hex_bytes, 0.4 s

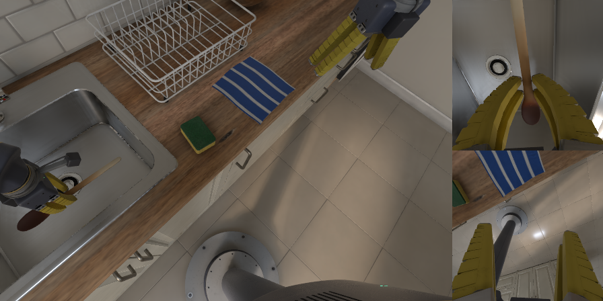R 293 336 366, 0 100 0, 97 0 25, 110. L -354 621 127, 0 100 0, 70 0 -71, 17. Camera 1495, 10 91 41, 99 -11 0

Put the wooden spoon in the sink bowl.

8017FF8008008007FF00278F7ECC428008007FFDEB
